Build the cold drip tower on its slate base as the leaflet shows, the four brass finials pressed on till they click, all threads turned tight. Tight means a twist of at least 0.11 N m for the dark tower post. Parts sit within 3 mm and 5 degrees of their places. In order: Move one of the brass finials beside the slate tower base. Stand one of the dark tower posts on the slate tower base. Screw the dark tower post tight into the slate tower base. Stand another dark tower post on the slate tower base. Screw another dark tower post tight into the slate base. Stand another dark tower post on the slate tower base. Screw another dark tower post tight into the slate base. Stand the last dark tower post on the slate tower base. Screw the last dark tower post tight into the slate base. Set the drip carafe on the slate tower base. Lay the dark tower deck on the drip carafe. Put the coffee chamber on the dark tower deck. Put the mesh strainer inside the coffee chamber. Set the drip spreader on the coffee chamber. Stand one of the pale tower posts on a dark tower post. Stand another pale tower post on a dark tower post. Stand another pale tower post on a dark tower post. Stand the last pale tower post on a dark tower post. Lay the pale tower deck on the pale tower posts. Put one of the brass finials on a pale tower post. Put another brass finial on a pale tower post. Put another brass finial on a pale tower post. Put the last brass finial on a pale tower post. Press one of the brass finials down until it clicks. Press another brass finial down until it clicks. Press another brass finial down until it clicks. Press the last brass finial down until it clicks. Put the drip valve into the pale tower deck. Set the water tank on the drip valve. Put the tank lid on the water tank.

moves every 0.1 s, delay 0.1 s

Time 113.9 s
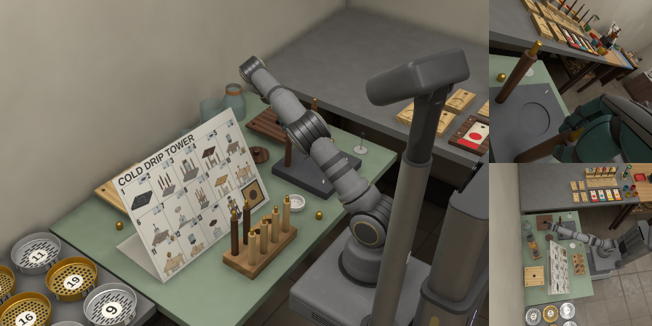C539 R531769617500600501597500476013t512526604i520551605m505551605e537723549

R500500500500477500500t500499500m500501500
R500500500500458500500t500498500i499502500m500502500
R500500500500444500500t500497500i499502500m500502500
R500499500500438499500t500495500i500506500m500506500
R500499500500437499500t500496500m501505499
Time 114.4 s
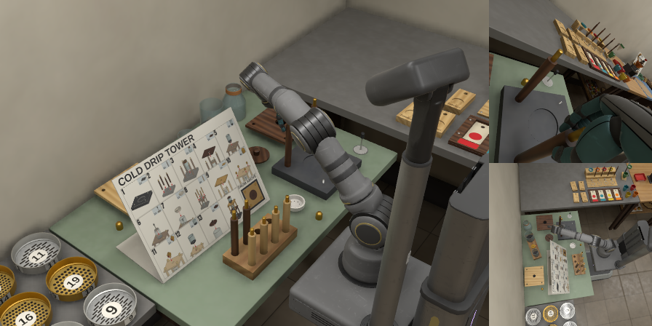C539 R530769617500600500599500517018t512523604i520554606m505554606e539714539

R500499500500438500500t500498500
R500500500500438500500
R500500500500439500500
R499500500500440500500
R500500500499442500500
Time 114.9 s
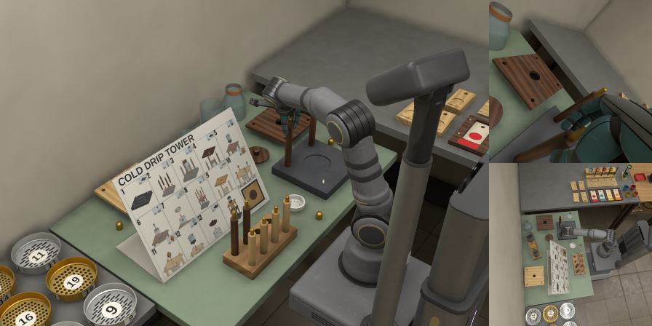C539 R530769616500600500543500590026t512520604i520559605m506559605e559700526

R500500500500446500500
R501500501500451500500
R500499501501456500500
R499499501503466495500
R498500500506476490500
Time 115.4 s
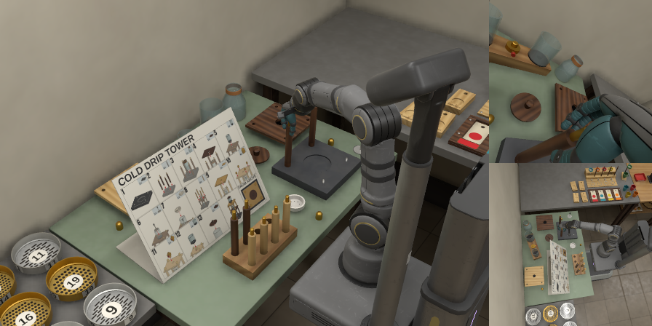C539 R530769616501600500465500594026t512520604i520559605m506559605e570698524

R497501499508484486500
R498502498509487485500
R498501498510487485500
R498502498511487485500
R498502498512487486500
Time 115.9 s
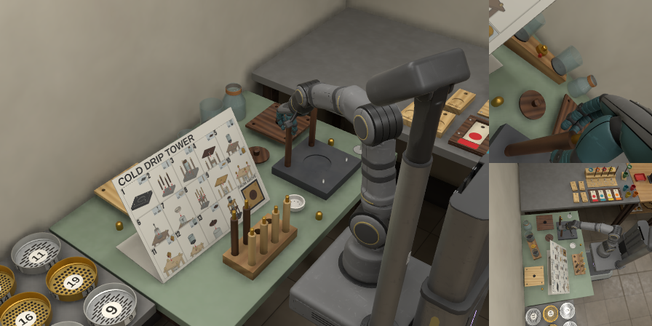C539 R530769616518597514440500580026t512520604i520559605m506559605e571698523

R499502498512488487500
R499502498512488488500
R499502498512488488500
R499502498513487488500
R500502498514487488500
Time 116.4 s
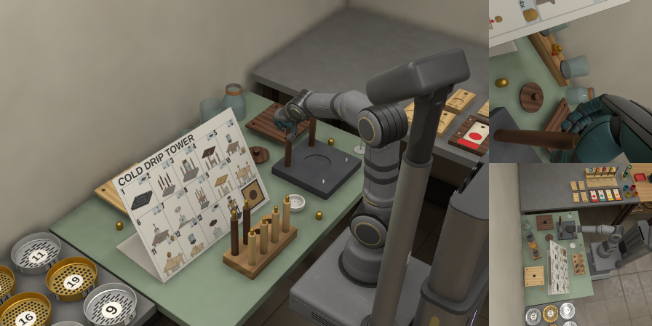C539 R530770616532588536425500567026t512520604i520559605m506559605e573697521

R500501498514487489500
R500501498515487490500
R500502498515487490500
R500502499515488491500
R499501499510491494500
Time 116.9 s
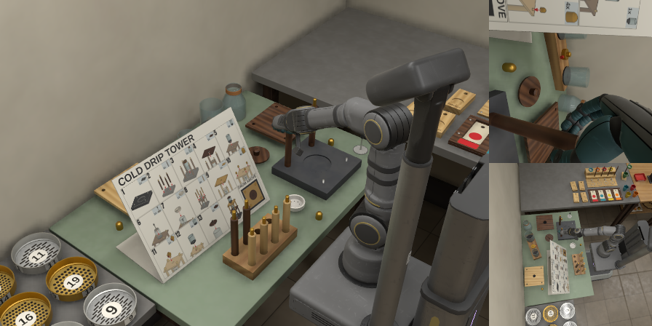C539 R530770615535571560414500551026t512520604i520559605m506559605e575697519

hold
hold
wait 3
Rt500503500i500497500m500498500
R500500501500501501500t500508500i500494500m500492500
Rt500505500m500490500
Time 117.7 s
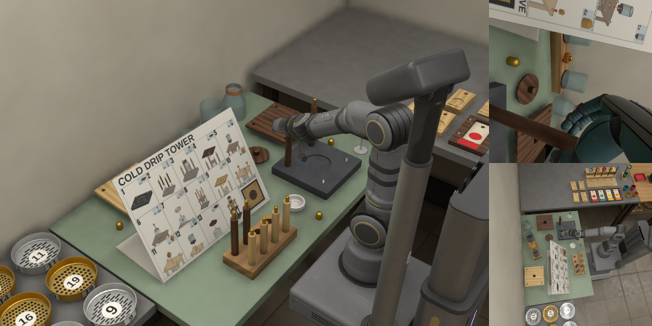C539 R530770615534564569410500544026t512520604i520558605m506559605e576697518

R500500501500502500500t500504500i500494500m500495500
Rt501500500i500497500m499499500
R500500501500503500500t502512496i499494498m499494497
R499500501500509500500t503524490i498489495m499488494
R498500502500516500500t504532484i497484493m499484491
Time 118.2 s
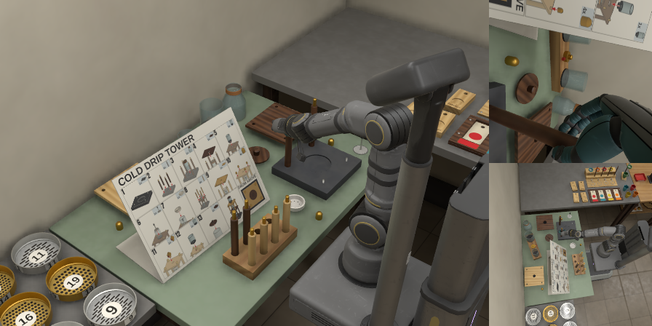C539 R530770615535564568411500546016t513525604i521553606m505554606e576697518

R497500502500521500500t503530486m499484492
R497500502500523500500
R498499502500524500500
R498499502500524500500t505531485i497486495
R498499502500524500500
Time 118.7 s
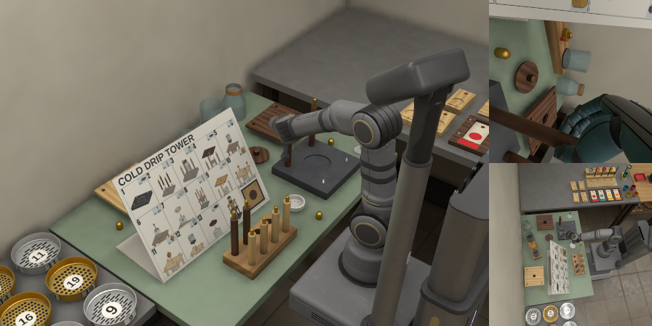C539 R530770616553564555428500570012t511526604i520551604m505552605e568698522

R498499502500524500500
R499499502500524499500
R499499503500523499500
R500499503500523499500
R501499503501524500500
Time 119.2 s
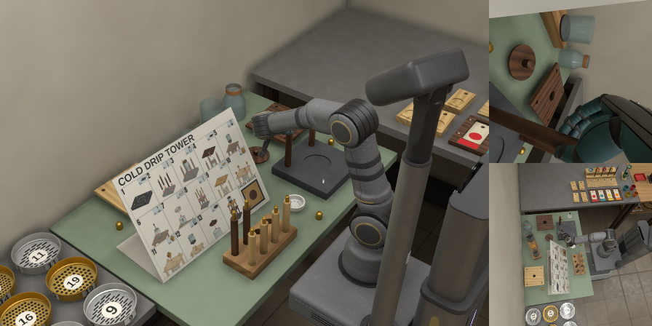C539 R529770616569564533457500590012t510527604i520550604m505553605e557701527

R501499503501524500500t508531484i498488495
R502500504501523500500
R503500503500516500500t506528486m499483492
Rt502524488m499481491
hold
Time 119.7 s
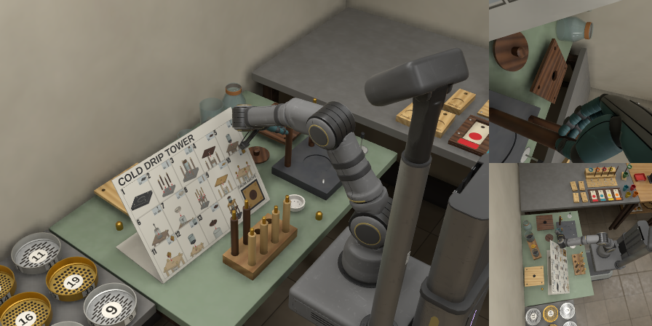C539 R528770616576565509489500599006t515532602i520548604m504554605e547707533

hold
Rt502523488m505481490
Rt501518492i498493497m505484493
R506499501t500506498i499498499m501495498
R506499501t500499500i500501500m495500500
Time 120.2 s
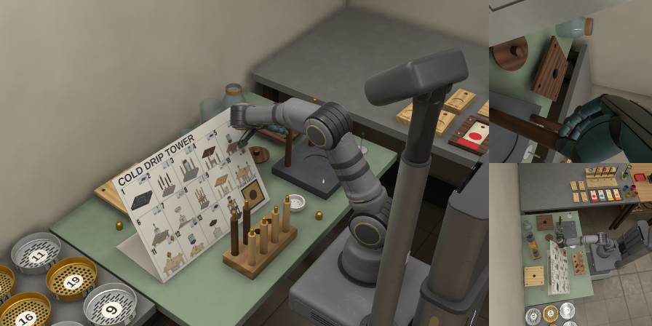C539 R528770616576565507491500600006t514532602i520548604m504554605e546708534

Rt500498500i500501500m496501500
Rt499498500i500502500m498501500
Rt498497500i500502500m499501499
Rt498491501i500507500m501505499
Rt497485501i500513501m502510499
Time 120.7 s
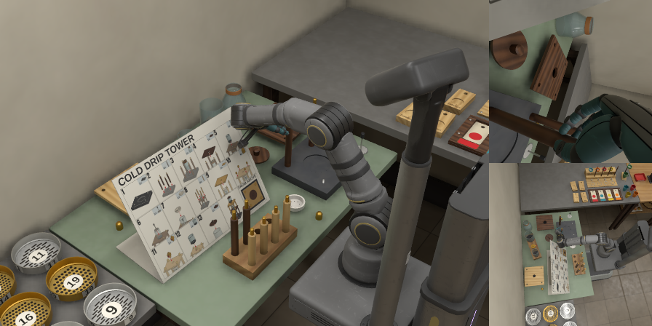C539 R528770616576565507491500600011t515530603i520551604m499556606e546707534

Rt497484501i500514501m504509500
Rt499491501i500509501m505504500
Rt500498501i500502501m504499501
hold
R500498501i500498500m501498500
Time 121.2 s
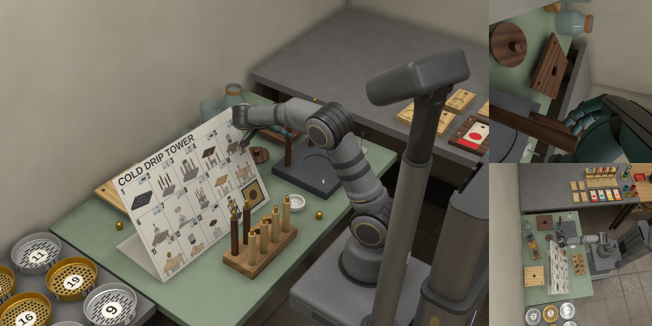C539 R529770616576565507491500600038t512514604i520565605m504565605e546707534

R500493501m501499500
R500485500
R501473500
R500462499
R499458497
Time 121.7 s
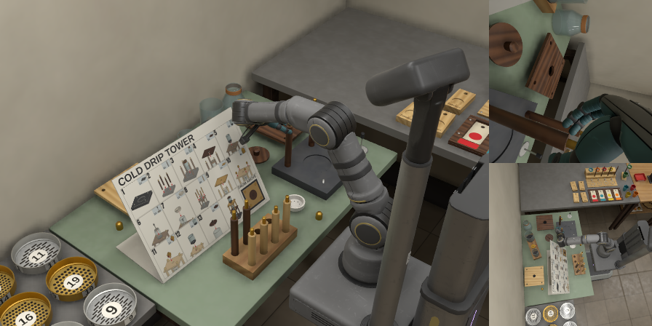C539 R529766616576565507491500600034t513516605i520563605m505563605e548706533

R497461492500500502500
R493473480500500506500
R488485467500500511500
R483495454499500515500
R480499445499499517500
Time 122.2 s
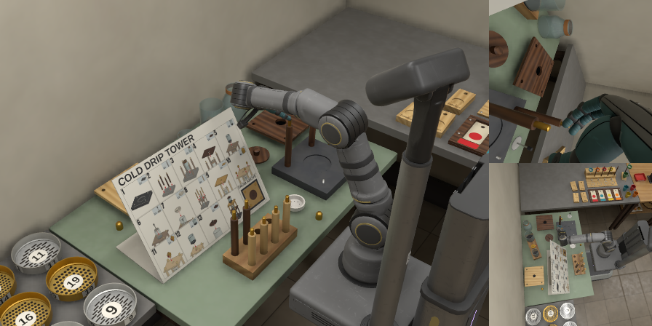C539 R527752610572569507491499600034t513516605i520563605m505563605e554702528

R479501441499499518500
R478502439499499519500
R478503439499500519500
R478503439498500520500
R478502440498500519500
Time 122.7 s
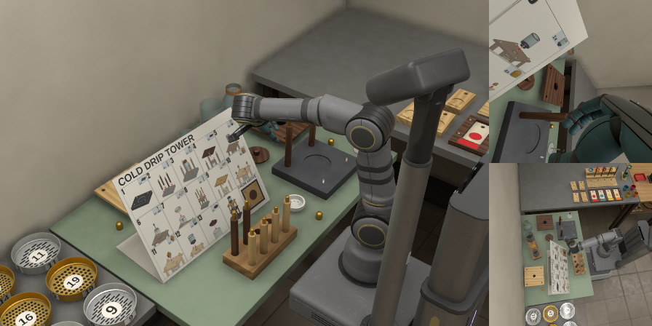C539 R517752584550586508490497599034t513516605i520563605m505563605e567698518

R478502440498499519500
R478503440499499519500
R478503440499499519500
R479503441499500519500
R479504443498500518500
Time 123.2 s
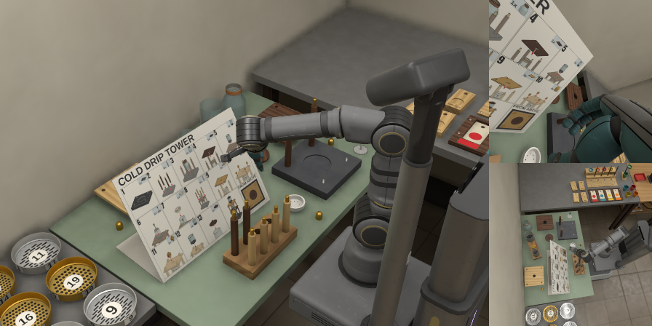C539 R507754557522597507489495599034t513516605i520563605m505563605e578697513

R483509452498500516500
R487513463499499512500
R492517479499500507500
R496517490
R498512498499500501500
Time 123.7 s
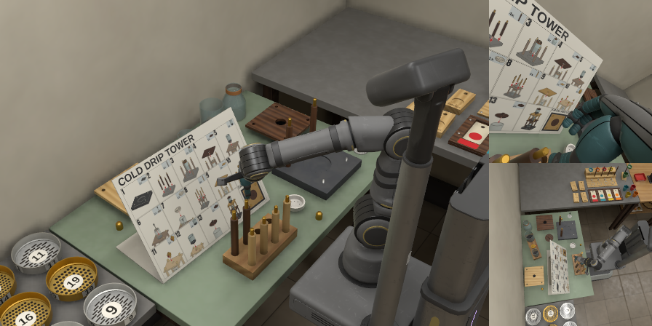C539 R499758537501600506490494599034t513516605i520563605m505563605e581697512

hold
R500501501
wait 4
R500500502
hold
hold
R501504502
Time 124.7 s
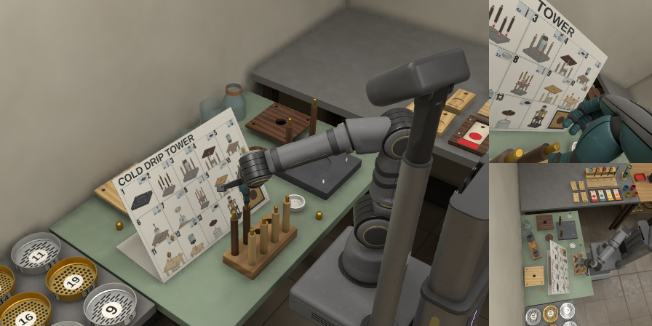C539 R498762536500600505490495599034t513516605i520563605m505563605e580697512

R501509503
R501516503
R500521502
R500525501
R500526501
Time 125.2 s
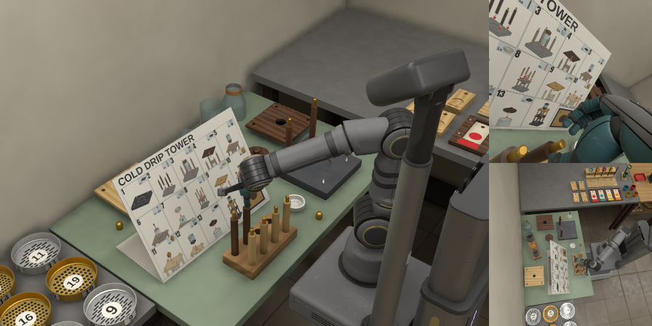C539 R499766537500600505490495599034t513516605i520563605m505563605e579697512

R500522501
R500516501
R500509501
hold
hold
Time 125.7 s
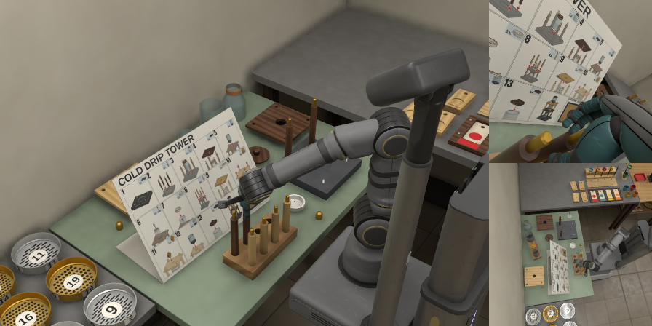C539 R499775537500600505490495599034t513516605i520563605m505563605e575697512

hold
Rt501507500i498494500m498494500
Rt501510500i498489500m498489500
hold
Ri499494500
hold
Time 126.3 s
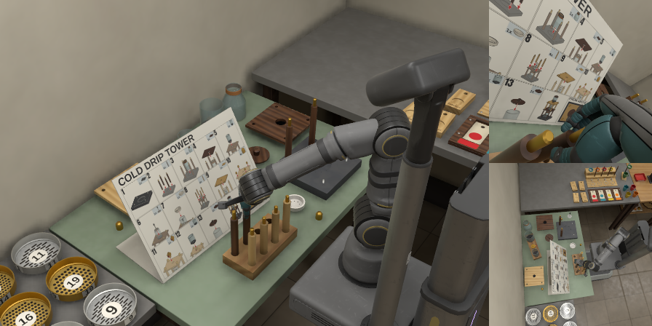C539 R499775537500600505490495599018t514524605i518554605m503554606e575697512

Rt500503500
Rt500505499i499498499m500499499
Rt500507499i500497499
Rt500507498
Rt500508498i500496499m501498499
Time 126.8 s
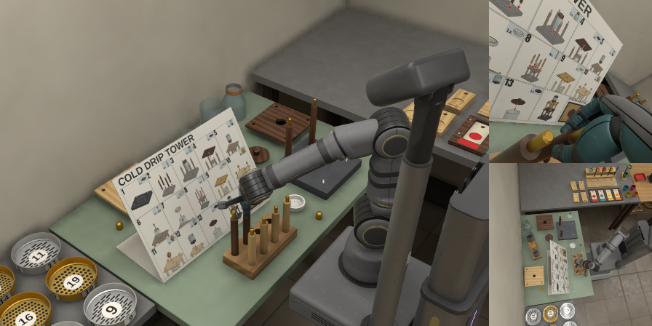C539 R499775537500600505490495599015t514526605i517553605m503553605e575697512

Ri500495499
Rt499507498m501496499
hold
R500499501
R500493501
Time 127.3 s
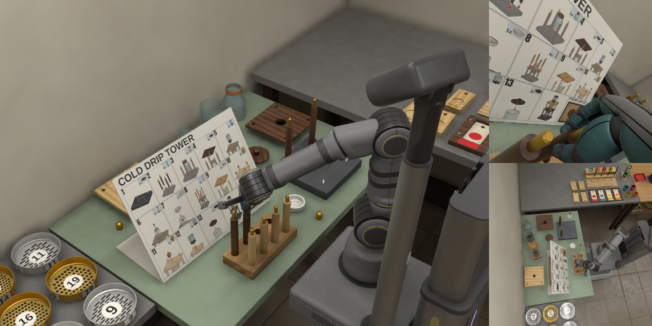C539 R499775537500600505490495599014t513526605i518552606m504553605e575697512

R500485501
R502473503500501501500
R505466506500502500500
R515467517500506500500e521501502
R524473527500510500500
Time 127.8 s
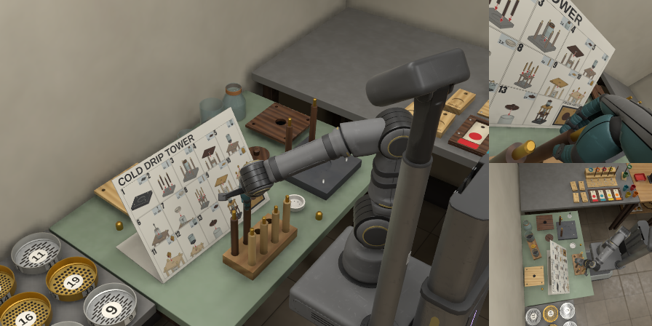C539 R499768538499600505491495599014t513526605i518552606m504553606e579697512

R534480539500514500500
R540485546500516500500
R544489550500517499500
R545492551500518500500
R545496551500518500500
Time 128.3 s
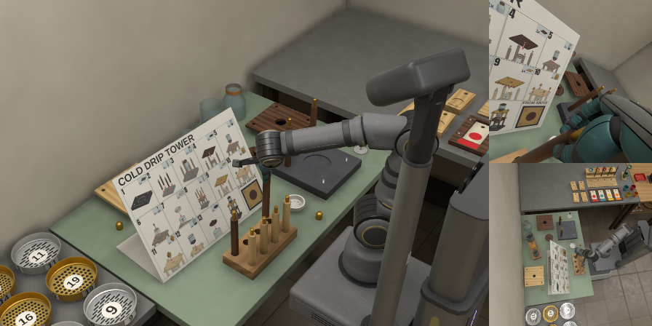C539 R514759554500600505511495599014t513526605i518552606m504553606e589698512

R545498551501518500500
R545499551501518499500
R545499550500518499500
R545500551500518499500e495499503
R545500551500517500500
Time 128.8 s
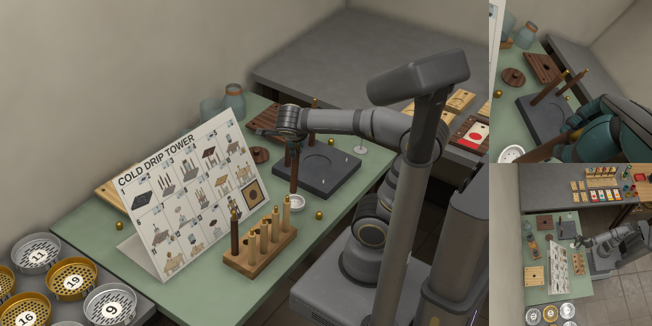C539 R534757576501600505537495593014t513526605i518552606m504553606e592699509

R545500551501517500500
R545500551501518500500
R544500551501518499500
R544500551501518499500
R543501550501517499500
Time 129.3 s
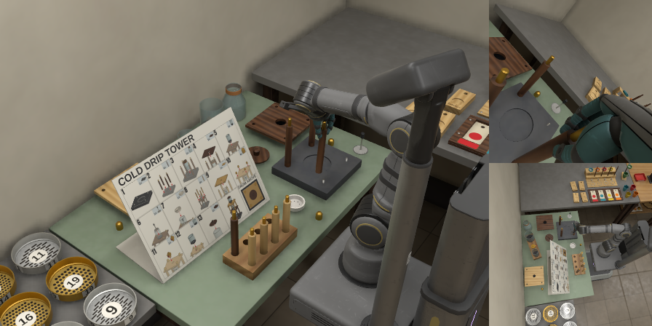C539 R554757598502600504561496579014t513526605i518552606m504553606e586698513

R541502548501516500500
R538507544501515500500
R533511539501513500500
R522515528501509499500
R512516517
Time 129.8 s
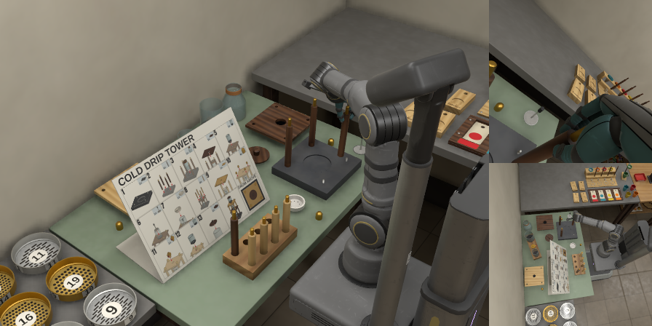C539 R572760618503600503578496562014t513526605i518552606m504553606e571698524

R504511507
hold
hold
hold
R499500500
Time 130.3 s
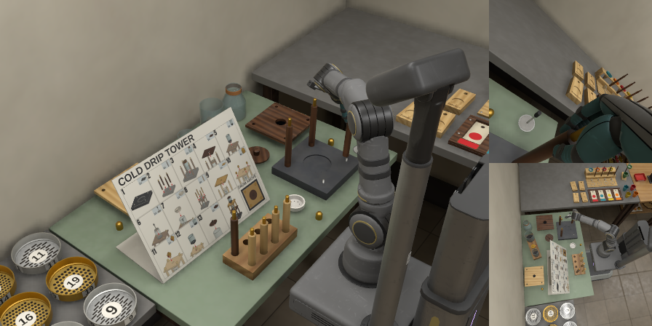C539 R575764622504600504581494559014t513526605i518552606m504553606e567699528

hold
R499501499
hold
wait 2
R500502501500501499500
R501504501501501498500
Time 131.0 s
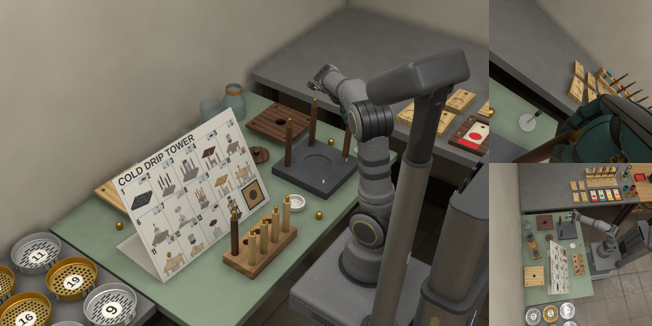C539 R575764622504600504581494559014t513526605i518552606m504553606e568699528

R501508500
R501509500
R500510500
R500509501
R500507500
